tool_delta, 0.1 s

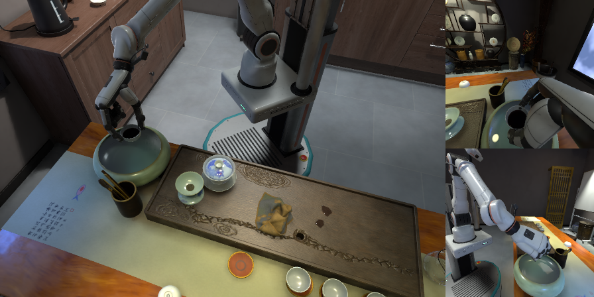R -300 741 677, 33 85 -40, -76 -1 -65, 35, tips 21 28 177, 21 105 178, 9 64 89, -15 60 80, -31 60 72. Camera 1623, 0 78 63, 100 -1 0

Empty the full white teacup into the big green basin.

R466512494497499505485t501511498i501490498m500500500r500500500l501500500
